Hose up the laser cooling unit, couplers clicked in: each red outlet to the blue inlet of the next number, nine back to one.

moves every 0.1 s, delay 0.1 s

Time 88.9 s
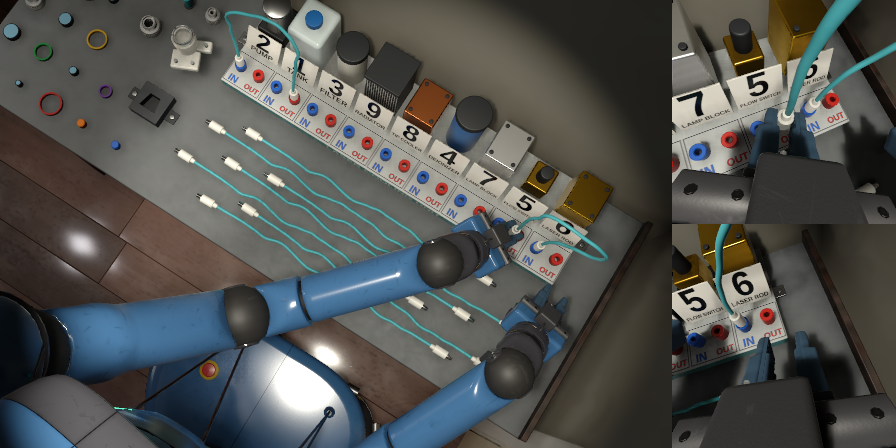C580 R591844280549568554574500432024e500831205 L576846310565569532544500410014e462807272

L508512505
L504506503
L502502501
hold
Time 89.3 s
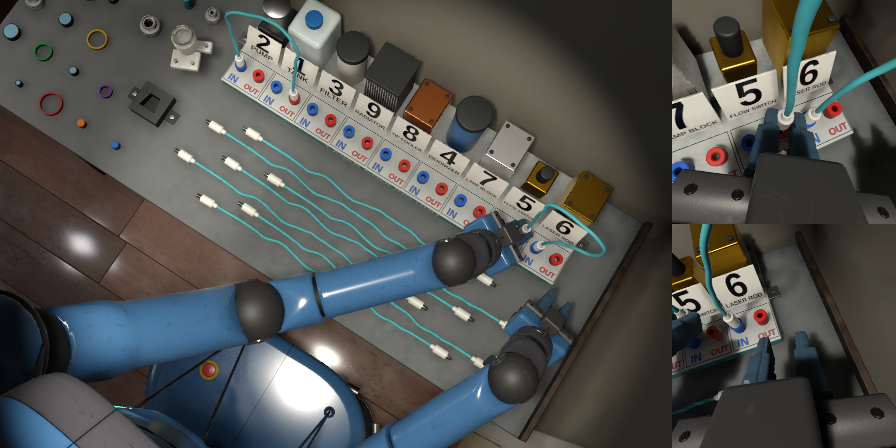C580 R591844280550568554574500432024e500831205 L580850311565569532544500410014e464804273

hold
hold
hold
hold
hold
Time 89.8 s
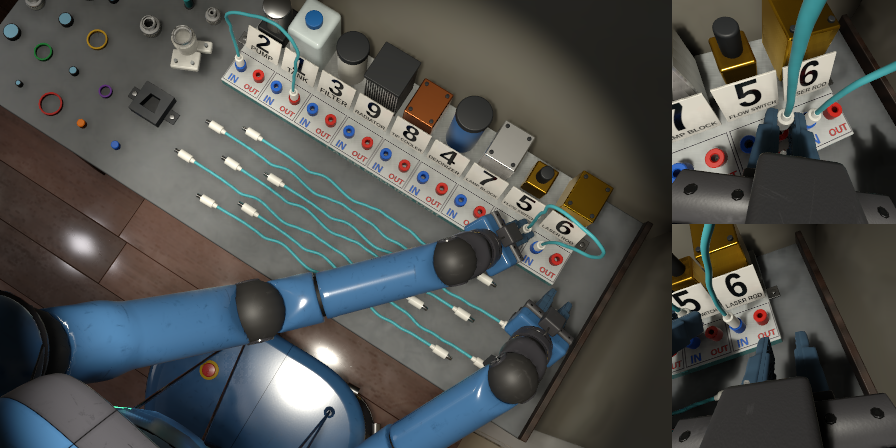C580 R592844280550568554574500432024e500831205 L580850311565569532544500410014e464804273

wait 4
L500501499
L499506498
L497510497
L498511498
L499510499
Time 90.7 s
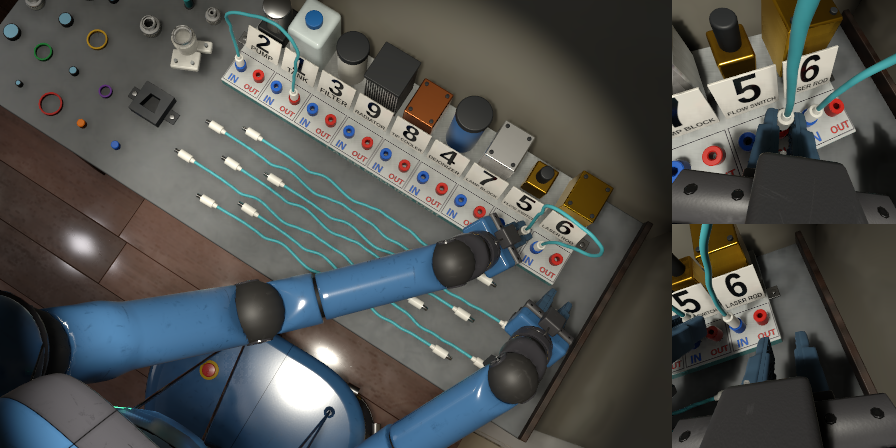C580 R592844280550568554574500432024e500831205 L579853311565569532544500410014e464805272

L500510499
L499511499
L499513499499500501500
L499518499499500502500
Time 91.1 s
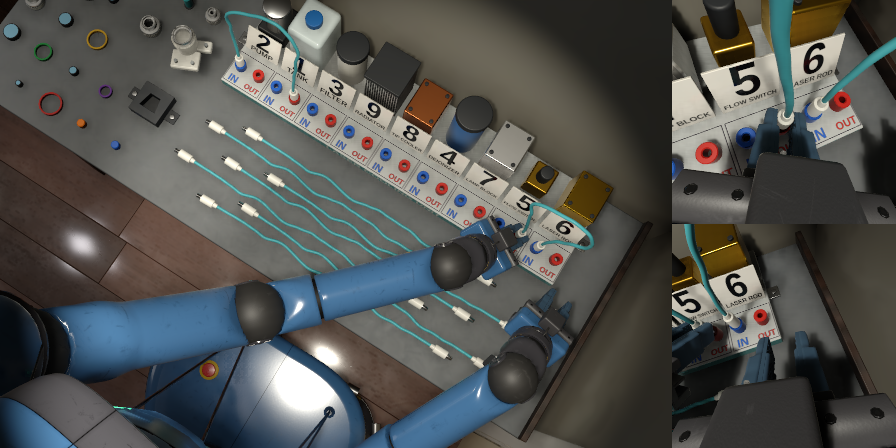C580 R591844280550568554574500432024e500831205 L579857310565568532544500410014e464804272

L498521499499500503500
L498526499498500504500
L498528499497500505500
hold
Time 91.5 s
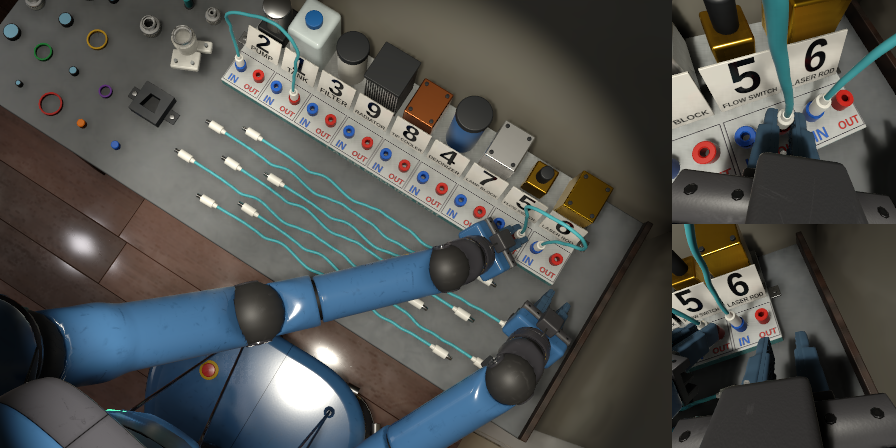C580 R591843279550568554574500432024e500831205 L579859311566568533545500411014e466803273

L497518499
L498511499498500503500
L499504499499500502500
L500497499500500501500
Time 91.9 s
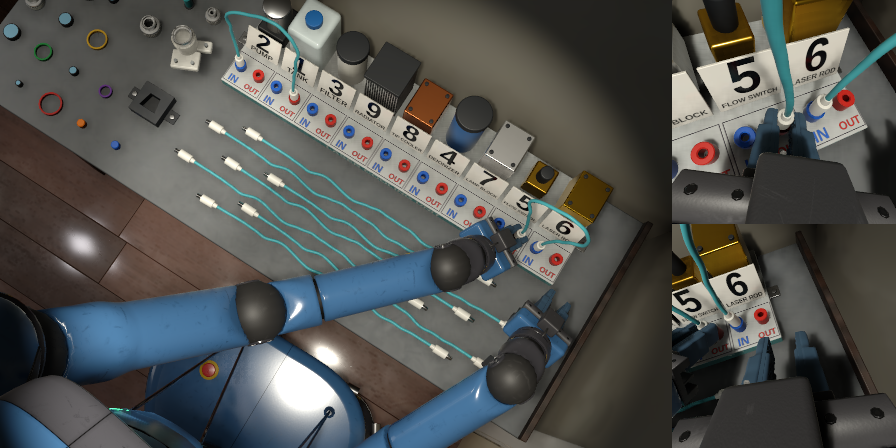C580 R591844279550568554574500432024e500831205 L579859311565568533545500411014e465805272

L500496499500501500500
hold
hold
hold
